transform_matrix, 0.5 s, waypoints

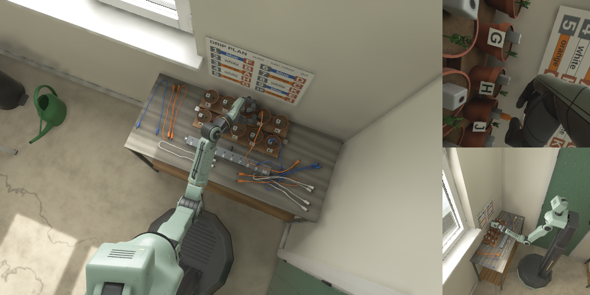R 763 -98 160, 36 -84 -40, 93 37 6, 12, tips 23 34 128, 23 78 130, 8 53 89, -13 48 79. Base. Camera 231 -148 1519, 22 10 -97, 38 -92 0
matrix: -0.093 0.926 0.365 0.763 0.391 0.371 -0.842 -0.098 -0.916 0.065 -0.397 0.160; gripper: 0.012; thumb: 0.023 0.034 0.128; index: 0.023 0.078 0.130; middle: 0.008 0.053 0.089; ring: -0.013 0.048 0.079
base: 0.000 0.000 0.000

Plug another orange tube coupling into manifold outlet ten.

matrix: 0.127 0.955 0.268 0.742 0.544 0.159 -0.824 -0.091 -0.830 0.251 -0.499 0.210; thumb: 0.022 0.033 0.128; index: 0.023 0.078 0.131
